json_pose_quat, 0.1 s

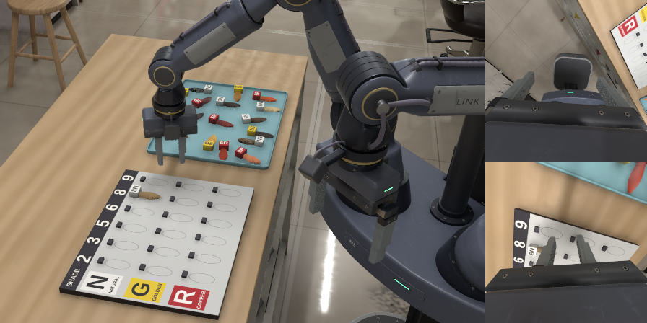R 385 -447 915, 0 0 -100, -91 42 0, 36. L 432 109 1153, 0 0 -100, 0 -100 0, 110. Camera 952 540 1748, -49 -63 -59, -80 59 3
{"right": {"position": [0.385, -0.447, 0.915], "rotation": [0.001, -0.538, 0.843, -0.002], "gripper": 0.036}, "left": {"position": [0.432, 0.109, 1.153], "rotation": [0.000, -1.000, 0.000, 0.001], "gripper": 0.110}}

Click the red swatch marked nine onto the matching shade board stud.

{"right": {"position": [0.324, -0.447, 0.917], "rotation": [0.000, -0.642, 0.767, 0.000]}}
